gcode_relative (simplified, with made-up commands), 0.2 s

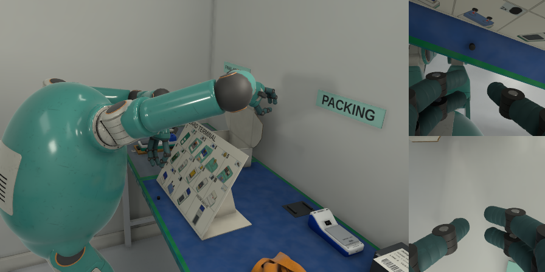R 618 -344 350, 87 -8 -49, 49 5 87, 13, tips 0 -16 145, 12 15 146, -12 15 147. L 246 -132 149, -16 -11 -98, -2 -99 11, 19, tips 0 19 146, 12 -17 147, -12 -17 147. Base. Camera -411 -975 659, 68 64 -35, 70 -72 4

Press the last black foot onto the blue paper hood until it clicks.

T1 G91 G1 X0.0 Y0.0 Z0.0 A0.0 B0.0 C0.0 S13.8
T2 G91 G1 X-3.5 Y-5.1 Z-30.8 A2.0 B-4.0 C-6.6 S19.0
